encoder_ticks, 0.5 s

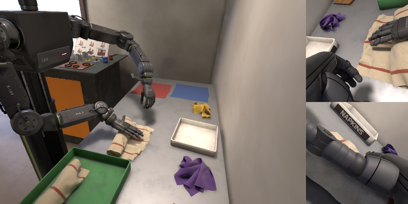R joints 15 13 -61 88 -29 -62 73, 463 -1 796, 24 0 -97, 97 1 24, 81, tips 102 1 26, 23 119 84, 4 129 86, -15 120 84, -32 104 71. L joints 70 47 -97 92 85 -43 2, 499 155 913, -26 0 -96, -69 70 19, 32, tips 13 -17 104, 18 -61 105, 3 -62 105, -10 -62 102, -23 -64 92. Torso joints 830. Base. Camera 755 -643 1383, -22 85 -48, 97 26 3
2218,2191,1356,3046,1715,1345,2873,81,102,1,26,23,119,84,4,129,86,-15,120,84,-32,104,71,2845,2586,947,3100,3017,1560,2068,32,13,-17,104,18,-61,105,3,-62,105,-10,-62,102,-23,-64,92,830,0,0,2048

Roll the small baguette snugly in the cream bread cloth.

2187,2222,1335,3145,1677,1289,2879,81,102,1,27,24,119,83,4,128,86,-15,120,84,-32,104,71,2846,2586,947,3101,3016,1559,2069,32,12,-16,105,18,-62,105,3,-62,105,-10,-62,102,-24,-64,92,830,0,0,2048
